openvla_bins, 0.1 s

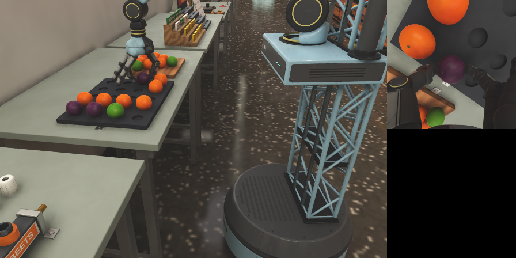R -221 -229 1283, 1 86 50, -86 26 -43, 52, tips 0 -39 176, 30 119 162, 0 36 178, -30 118 162. Camera 1318, -2 -86 -51

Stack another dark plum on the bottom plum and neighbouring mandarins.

128 114 126 128 128 128 60 128 128 128 128 127 129 128 128 128 128 126 130
